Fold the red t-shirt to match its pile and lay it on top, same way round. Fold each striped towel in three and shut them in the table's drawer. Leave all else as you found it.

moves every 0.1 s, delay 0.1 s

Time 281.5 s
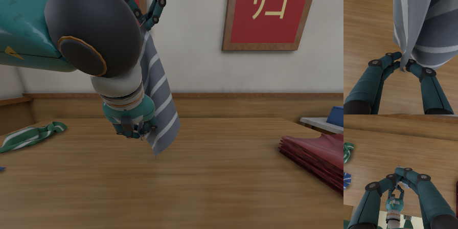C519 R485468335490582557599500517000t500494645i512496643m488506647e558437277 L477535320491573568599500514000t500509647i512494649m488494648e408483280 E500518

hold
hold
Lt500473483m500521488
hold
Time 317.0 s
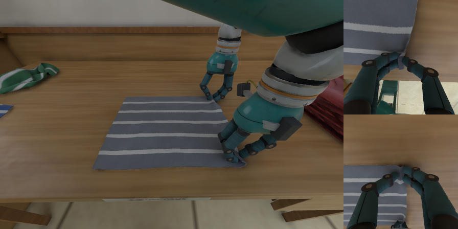C543 R540559339499600500600501500006t500487645i512511647m488510647e582480282 L536558283500600500600500500007t500511646i512488647m488487647e464480283 E500542

Rt500504500i500495500m500495500 Lt500494500i500506500m500506500
R501503500t500504500i500495500m500495500 L500502500t500494499i500506499m500501499
Rt500504500i500494500m500495500 Lt500494499i500506500m500499500
Rt500499500i500494499m500494499 Li500506500
R501503500i500493499m500494499 Lt500494497i500504498m500504499
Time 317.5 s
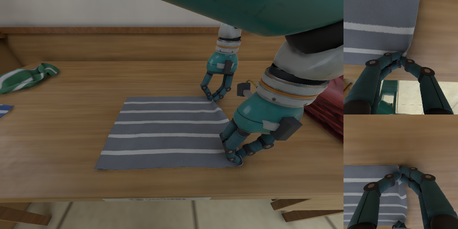C543 R540559339499600500600501500000t500490646i512507648m488506648e582480282 L536558283501600500600499501000t500506646i512492647m488490647e464480283 E500542

Rt500512495i500490495m500490495 Lt500484491i500513493m500513495
Rt500522489i500484491m500484491 Lt500476485i500520489m500520491
R500502500t500530483i500478487m500479487 Lt500473483i500523488m500520490
Rt500527484i500480489 Lt500474483
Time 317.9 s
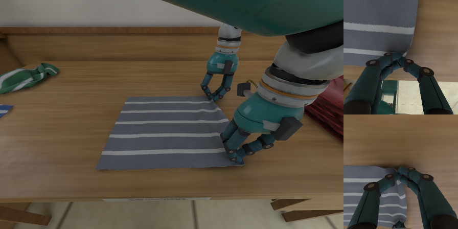C543 R540559339500600500600500500000t500491645i512503646m488504647e582480282 L536558283501600500600499500000t500503645i512494646m488495645e463480283 E500542

Li500521489
hold
R501502500 L499502500
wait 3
R499497500 L499496500
R498491500 L497490500
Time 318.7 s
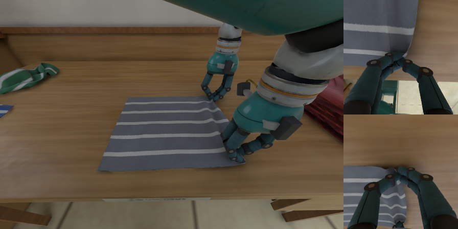C543 R540559339500600500600500500000t500491645i512502646m488504647e582480282 L536558283501600500600499501000t500501644i512496646m488495645e463480283 E500542

R497484500 L496485500t500478485
R497481500 L496482500t500481487i500512493
R497483500500499499500 L497483500499500501500
R498488500 L498487500
